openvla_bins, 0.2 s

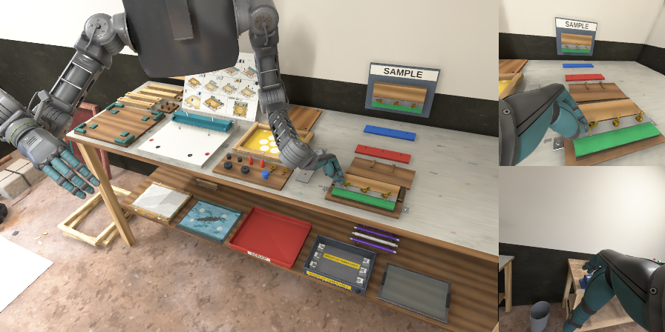R -329 23 733, 59 65 48, 49 18 -85, 96, tips 15 -12 123, 21 106 124, 4 106 125, -13 107 122. L 310 47 1207, 61 76 23, -43 56 -71, 0, tips 16 -39 124, 17 -51 125, 6 -45 63, -10 -43 56. Base. Camera 869, -9 -78 -62

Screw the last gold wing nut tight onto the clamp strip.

128 128 128 128 128 128 255 128 128 128 128 128 128 128 128 128 128 128 128 129 127 130 128 128 128 0 128 128 128 128 128 128 128 128 128 128 128 128 128 128 128
